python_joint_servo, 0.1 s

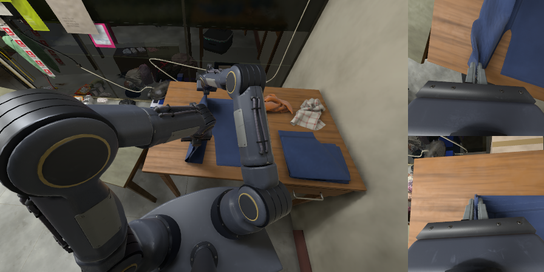R joints -4 60 -12 63 -29 27 35, 739 -246 872, 54 -10 -83, -29 -96 -7, 8. L joints -61 41 -12 105 -28 48 60, 367 -73 953, 28 8 -96, -16 -98 -13, 3. Torso joints 505. Base. Head -17 57. Camera 41 -18 1505, 51 -16 -84, -30 -96 0
right.servo_j([-0.068, 1.038, -0.210, 1.092, -0.512, 0.464, 0.618])
right.gripper.move(0.008)
left.servo_j([-1.073, 0.711, -0.206, 1.830, -0.496, 0.838, 1.053])
left.gripper.move(0.003)
torso.move(0.505)
base.move(0.000, 0.000, 0.000)
head.move(-0.300, 1.001)

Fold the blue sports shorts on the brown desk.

right.servo_j([-0.066, 1.040, -0.209, 1.090, -0.512, 0.464, 0.616])
right.gripper.move(0.005)
left.servo_j([-1.072, 0.712, -0.206, 1.828, -0.496, 0.839, 1.051])
left.gripper.move(0.002)
base.move(-0.019, -0.048, 0.011)
